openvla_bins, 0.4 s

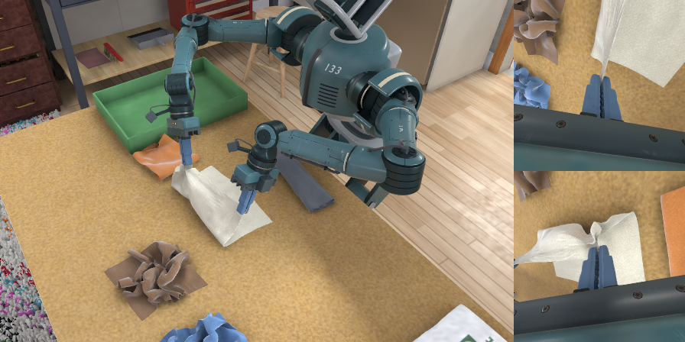R -195 -29 1338, 8 97 21, -57 -13 81, 2. L -34 92 1194, -32 84 43, 69 -10 72, 2. Base. Camera 999, 1 -73 -69

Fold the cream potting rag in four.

143 129 148 125 131 121 8 145 130 151 120 121 134 8 128 128 128
